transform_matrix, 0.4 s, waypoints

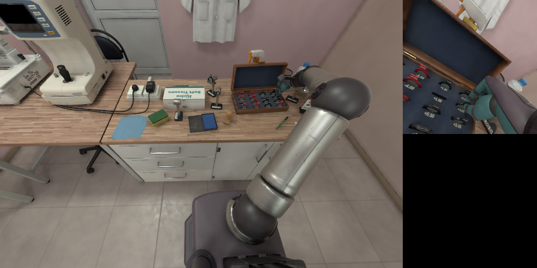R 670 -325 61, 8 2 -100, 99 -8 8, 0, tips 15 39 124, 16 53 126, 7 44 74, -9 40 66, -21 39 60. Base. Head -3 54. Camera 15 148 606, 58 -3 -81, -5 -100 0
matrix: 0.078 0.993 0.083 0.670 0.997 -0.080 0.017 -0.325 0.024 0.082 -0.996 0.061; gripper: 0.000; thumb: 0.015 0.039 0.124; index: 0.016 0.053 0.126; middle: 0.007 0.044 0.074; ring: -0.009 0.040 0.066; little: -0.021 0.039 0.060
base: 0.000 0.000 0.000
head: -0.052 0.950

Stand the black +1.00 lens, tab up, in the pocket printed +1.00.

matrix: 0.086 0.993 0.076 0.670 0.996 -0.086 0.006 -0.320 0.012 0.075 -0.997 0.091; thumb: 0.016 0.045 0.122; index: 0.017 0.046 0.124; middle: 0.007 0.044 0.069; ring: -0.009 0.040 0.060; little: -0.021 0.040 0.055
